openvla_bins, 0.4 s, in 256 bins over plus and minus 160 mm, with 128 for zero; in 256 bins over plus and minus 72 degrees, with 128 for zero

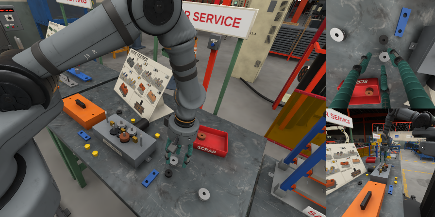R 55 199 615, -6 80 60, -95 13 -27, 58. Base. Camera 1385, 7 -80 -60

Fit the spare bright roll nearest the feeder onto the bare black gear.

128 143 138 128 128 128 116 128 128 128
